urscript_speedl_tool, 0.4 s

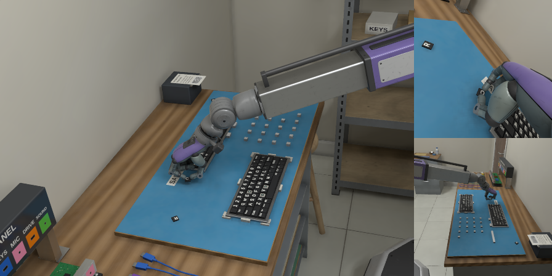R -123 844 1111, 0 100 0, -100 0 2, 0, tips 18 35 105, 19 59 104, 7 32 78, -8 29 70, -17 31 61. Base. Camera 872, -4 54 84, 100 8 0

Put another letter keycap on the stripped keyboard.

speedl(in_tool([0.001, -0.003, -0.002, 0.00, 0.00, 0.00]), a=5)
rq_move(255)
set_thumb([0.000, 0.000, 0.000])
set_index([0.000, 0.000, 0.000])
set_middle([-0.001, -0.002, -0.009])
set_ring([0.000, 0.000, -0.008])
set_little([-0.001, 0.000, -0.005])
set_base([0.000, 0.000, 0.000])
